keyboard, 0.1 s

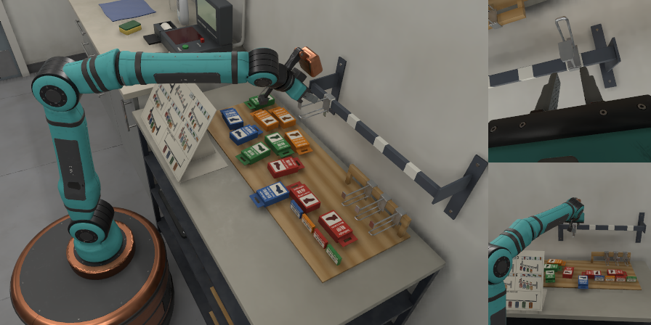R 217 696 1034, 69 63 37, -47 -1 88, 32. Base. Camera 1031, 2 69 73, 100 -3 0

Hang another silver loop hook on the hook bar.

> d15 f11 s17 e1 l1
